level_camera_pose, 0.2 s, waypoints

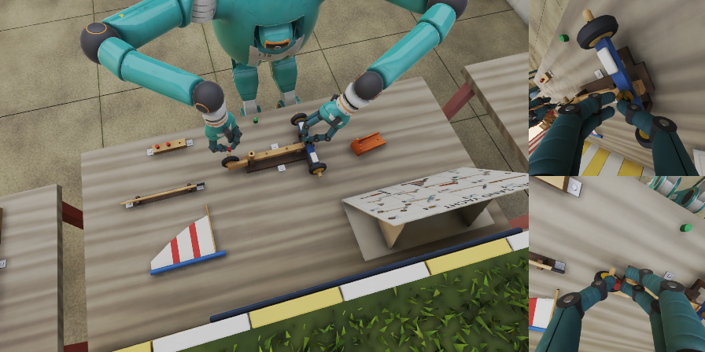R -114 810 444, 7 100 1, 76 -6 65, 8, tips 0 -10 145, 12 19 147, -12 11 147. L 135 827 482, -55 82 -16, 82 49 -31, 1, tips 0 8 144, 12 -10 147, -12 -10 147. Base. Camera 1715, 0 92 39, 100 0 0
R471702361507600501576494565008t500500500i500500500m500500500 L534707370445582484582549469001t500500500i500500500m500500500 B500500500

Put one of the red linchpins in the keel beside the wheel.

R471702360507600501576494565000t500505498m500492498 L533709371445582485582549470007t500504502
